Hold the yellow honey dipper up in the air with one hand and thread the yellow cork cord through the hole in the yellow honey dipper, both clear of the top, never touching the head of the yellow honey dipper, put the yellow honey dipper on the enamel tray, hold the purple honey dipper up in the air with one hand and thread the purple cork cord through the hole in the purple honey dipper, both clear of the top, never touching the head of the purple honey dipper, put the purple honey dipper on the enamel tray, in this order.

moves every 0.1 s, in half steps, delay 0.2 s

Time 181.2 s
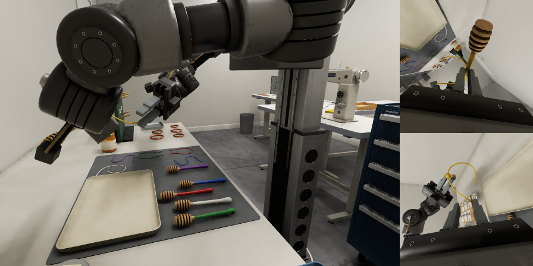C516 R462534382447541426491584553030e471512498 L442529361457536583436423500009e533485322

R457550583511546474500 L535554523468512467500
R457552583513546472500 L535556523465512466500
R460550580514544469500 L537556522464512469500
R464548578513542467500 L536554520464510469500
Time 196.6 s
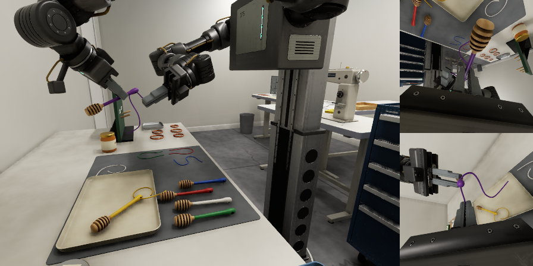C516 R465524389428540443484570569001e463492487 L451518391533566567426474562009e493449366

R535528480
R528522483
R521518488
R513508495
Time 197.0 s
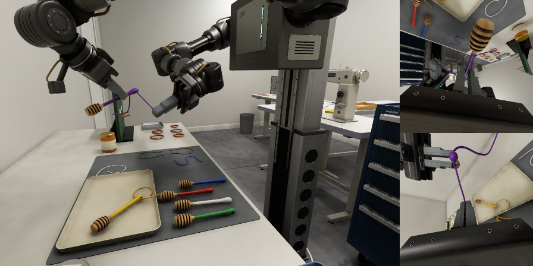C516 R473530384429540442484571569001e468492478 L451518391533566567426474562009e493449366

hold
R500500500
R500500500
hold
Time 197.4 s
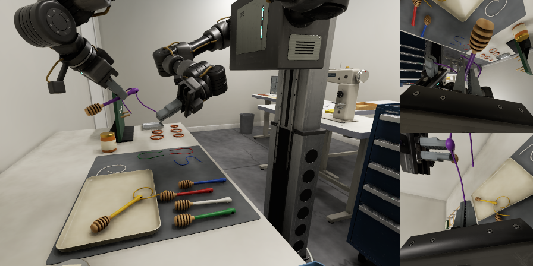C516 R475531383429541442484571569001e469492476 L451518391533566567426474562009e493449366

hold
hold
hold
hold
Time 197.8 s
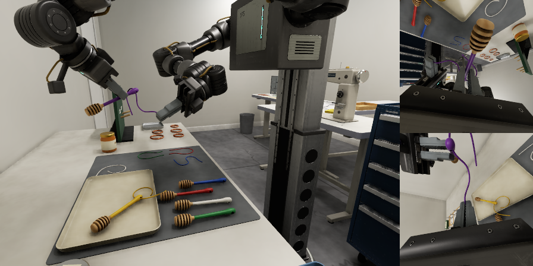C516 R475531383429541442484571569001e469492476 L451518391533566567426474562009e493449366

hold
hold
hold
hold
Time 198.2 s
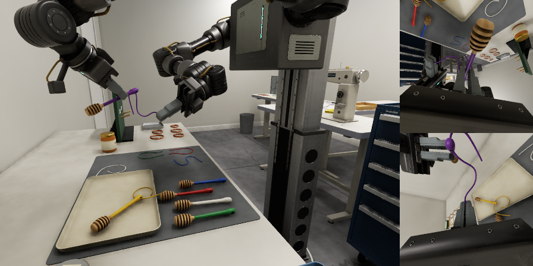C516 R475531383429541442484571569001e469492476 L451518391533566567426474562009e493449366

hold
hold
hold
hold
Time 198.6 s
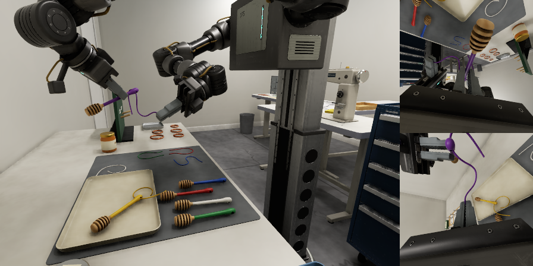C516 R475531383429541442484571569001e469492476 L451518391533566567426474562009e493449366

hold
hold
hold
hold
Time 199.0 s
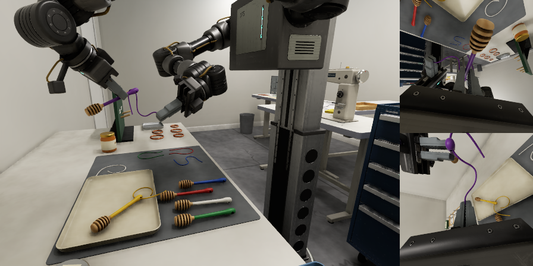C516 R475531383429541442484571569001e469492476 L451518391533566567426474562009e493449366

hold
R500500500500500500529
hold
hold
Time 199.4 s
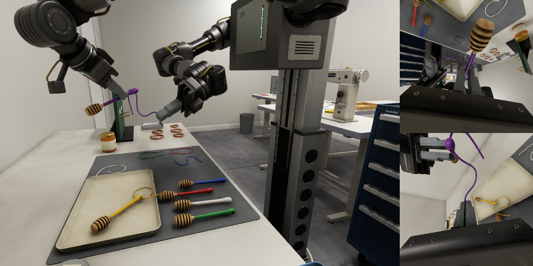C516 R475531383429541442484571569005e469492476 L451518391533566567426474562009e493449366

hold
hold
hold
R508498505
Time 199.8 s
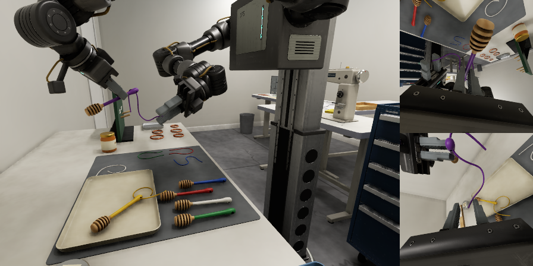C516 R475531383429541442484571569030e469492476 L451518391533566567426474562009e493449366

R522494513
R535486523 L500508500498496501500
R541476533498496501500 L497522499492490501500
R525464542496490500540 L493542498486484501500
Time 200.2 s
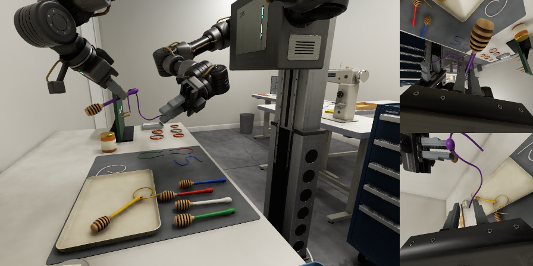C516 R477531385429541442484571569030e469492476 L451518391533566567426474562009e493449366

R489450549494480500540 L490558497481476501500e510538477
R466444552493476498540e435438581 L488576496477470500500e523548448
R466446550493478498532e441438581 L484588493473462502500e536562426
R480458538495482498500e460450563 L482586492474460504500e540572431
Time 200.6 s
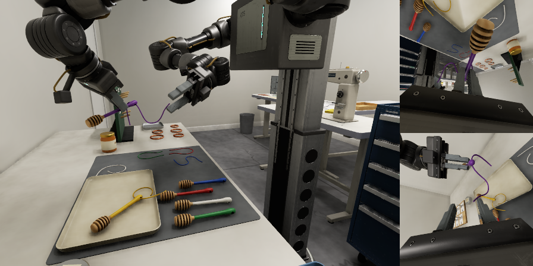C516 R479521395437538433476573564063e460482486 L449530390522575563417481552009e495457360

R492470523497488499500e477462539 L481572490479464506500e536576454
R497482514498492501500e486476525 L484564493481468507500e530590478
R495488510e491482514 L486566492483470507500e529606493
R494492507e495488508 L484582487483468507500e533614507
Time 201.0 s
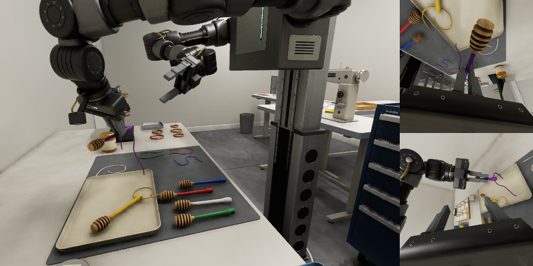C516 R477514401444537426471575559080e454474496 L446546389505585553407485532009e502473350

L485590478485470506500e530598512
L490588469491480504500
L494580464496490501500
L494574464
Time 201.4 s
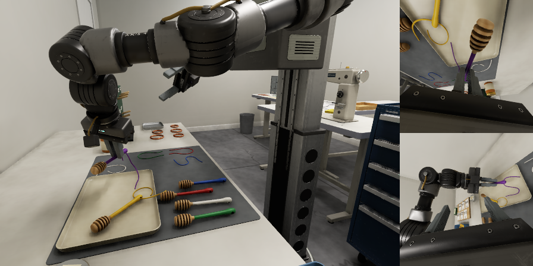C516 R476513402444537425470575559080e454473496 L443561386493589545403484516009e506489352

L495570470
L494556479
L493540488496500501500
L495526491
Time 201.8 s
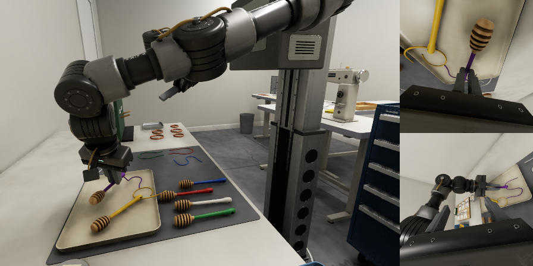C516 R476514402444537425470575559080e454473496 L443578379492589545402484514009e501491364

L500520496
L499512498
hold
hold
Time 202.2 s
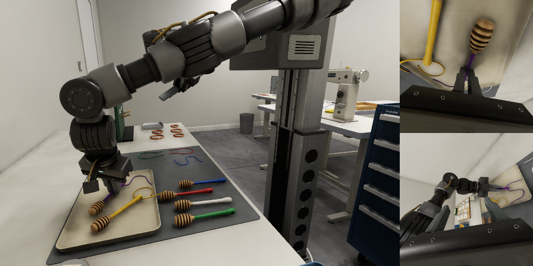C516 R476513402444537425470575559080e454473496 L442582378492589544402484514009e499492368

hold
hold
L500500500500500500513
hold
hold
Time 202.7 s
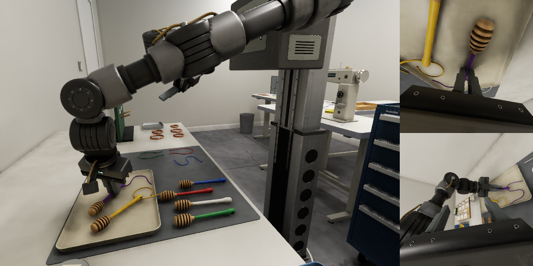C516 R476513402444537425470575559080e454473496 L442582378492589544402484514009e499492368

hold
hold
hold
L504484500
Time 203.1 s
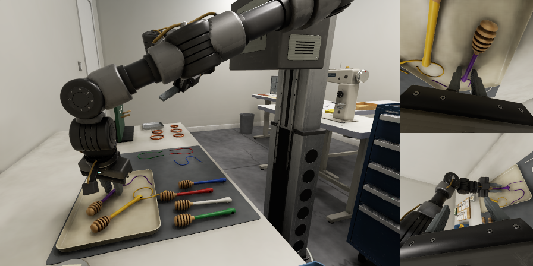C516 R476513402444537425470575559080e454473496 L442583378492590544402484514022e499492368

L508468503502500499500e520498452
L511444500503502501500
L511428496500504506540
L510414494503512518540
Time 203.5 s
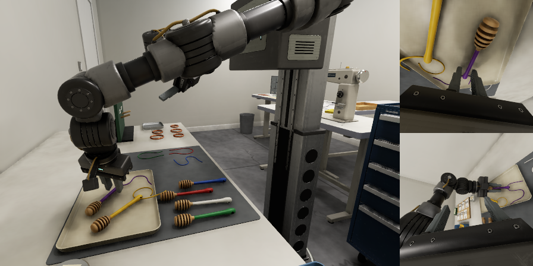C516 R476513402444536425471575559080e454473496 L443578379492589544402484514022e504492359

L513406501503522531540
L510410505506526538540
L508424505506524536530
L508444505506520528500
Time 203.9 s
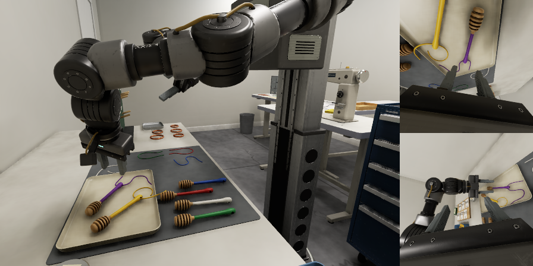C516 R476513402444537425470575559080e454473496 L445560378482587546408469524057e518494340

L506460504506516521500
L501480504504510511500
hold
hold
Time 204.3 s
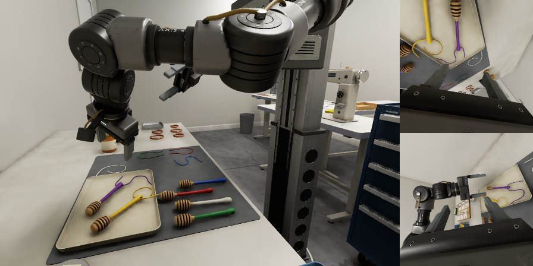C516 R476513402444537425470575559080e454473496 L446550378473581553419451533080e524495334

L501500502500500500500
hold
hold
hold
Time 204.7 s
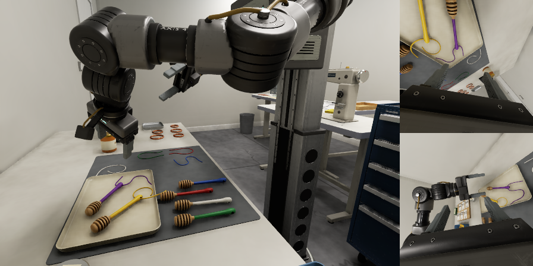C516 R476513402444537425470575559080e454473496 L446549379473580553420451534080e524495334

hold
hold
hold
hold
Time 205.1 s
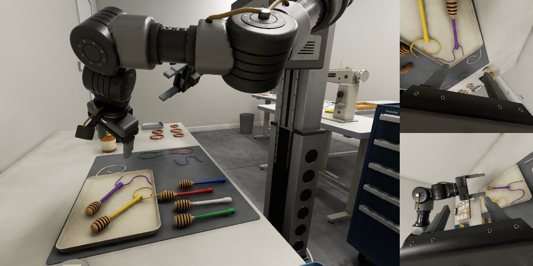C516 R476513402444537425470575559080e454473496 L446549379473580553420451534080e524495334

hold
hold
hold
hold
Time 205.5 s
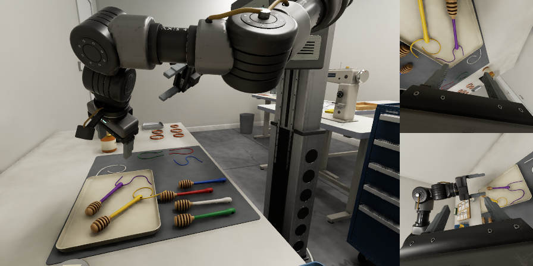C516 R476513402444537425470575559080e454473496 L446549379473580553420451534080e524495334

done
